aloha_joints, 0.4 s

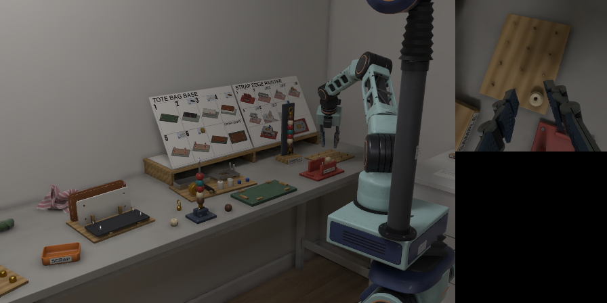R joints 57 53 24 67 -44 42 -132, 539 -551 100, 20 -42 -88, -91 -41 -2, 40. Torso joints 330. Base. Camera -505 1171 677, 66 -69 -30, -72 -69 -1
[0.992, 0.930, 0.423, 1.175, -0.765, 0.727, -2.301, 0.29, 0.330, 0.000, 0.000, 0.000]

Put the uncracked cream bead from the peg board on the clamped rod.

[0.990, 0.960, 0.405, 1.173, -0.781, 0.686, -2.287, 0.29, 0.330, 0.000, 0.000, 0.000]
